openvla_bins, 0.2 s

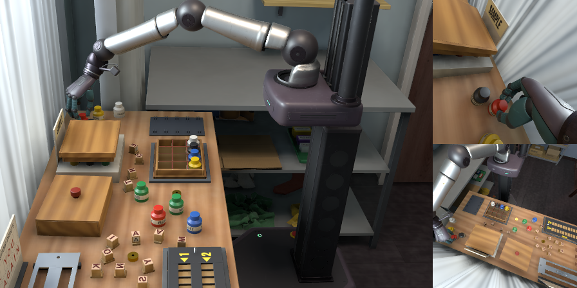R -464 -101 1828, -5 87 50, -71 32 -62, 24, tips 15 27 124, 24 66 126, 6 66 126, -10 40 66, -21 39 59. Base. Camera 1693, 5 -87 -50

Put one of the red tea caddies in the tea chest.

128 128 128 128 128 128 43 128 130 128 128 124 128 128 124 128 128 128 128 128 128 128 128 128 128
